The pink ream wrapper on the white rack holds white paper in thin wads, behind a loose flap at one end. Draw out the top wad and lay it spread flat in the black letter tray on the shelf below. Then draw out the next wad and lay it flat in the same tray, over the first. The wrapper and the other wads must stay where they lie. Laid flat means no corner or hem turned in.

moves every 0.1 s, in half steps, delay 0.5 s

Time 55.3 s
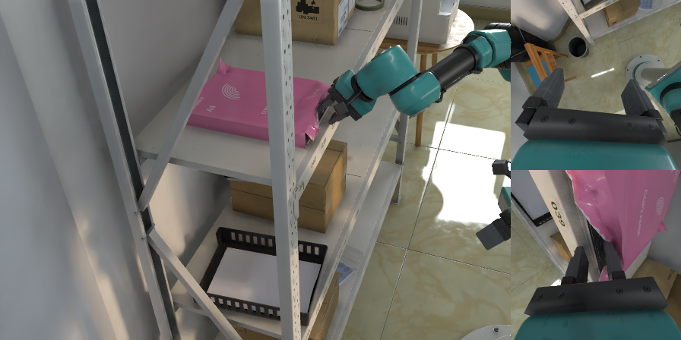C540 R530701546436572527434430528029 L607721461454585526576523561094

hold
hold
hold
hold
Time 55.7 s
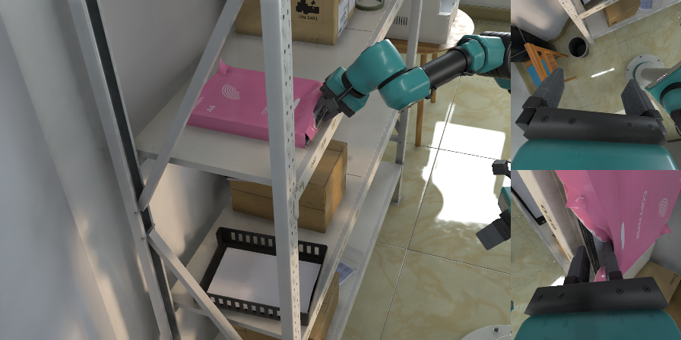C540 R526701547440576525430435529024 L607721461454585526576523561094

R497504501498500499496
R497508501499500497500
R497510501499500497500
R500512500500500500496
R500510500504500509500
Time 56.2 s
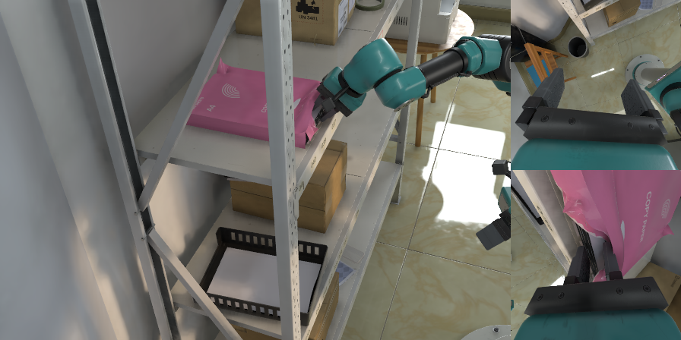C540 R526701547441577525429436529024 L607721461454585526576523561094

R501508498507500516500
R503508499510500522500
R504510498513500526494
R504508498512500528500
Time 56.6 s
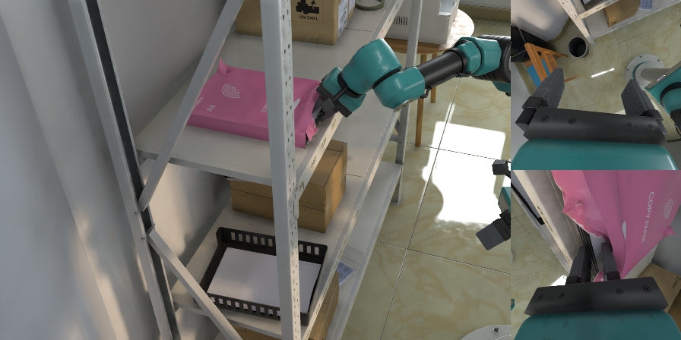C540 R525702547442577524428437530021 L607721461454585526576523561094

R502510497512500528500
R503510495510498527500
R505508496509498524500
R506508494510498519500
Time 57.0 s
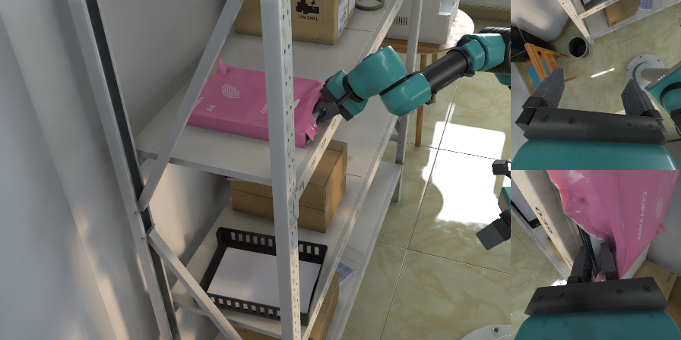C540 R526702547433569528437427526018 L607721461454585526576523561094

R506508494507500516500
R505508496504500509500
hold
hold
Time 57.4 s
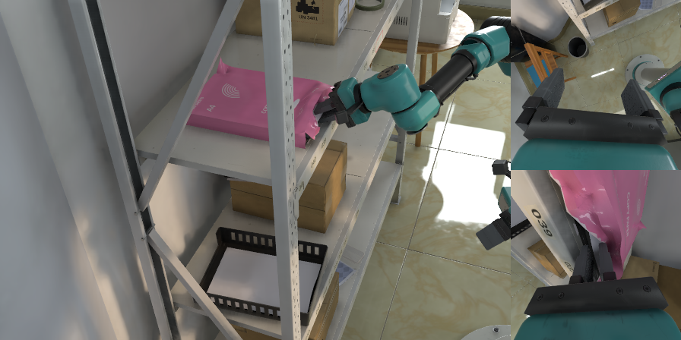C540 R526702547420550534454413519013 L607721461454585526576523561094

hold
R501498498494500487500
R501492498490500478487
R501490498
